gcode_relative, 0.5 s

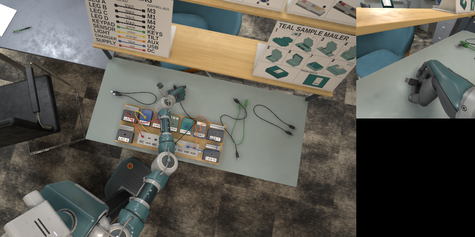R 736 42 868, 31 41 -86, 79 -61 -1, 16, tips 17 25 106, 17 68 107, 6 43 75, -10 40 66, -21 39 60. Base. Camera 419 -191 2155, 13 9 -99, 54 -84 -1

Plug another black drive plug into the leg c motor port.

G91 G1 X-0.2 Y-0.2 Z-10.7 A0.0 B0.0 C0.0 S15.3
M100 (index) 0.5 -0.1 0.9
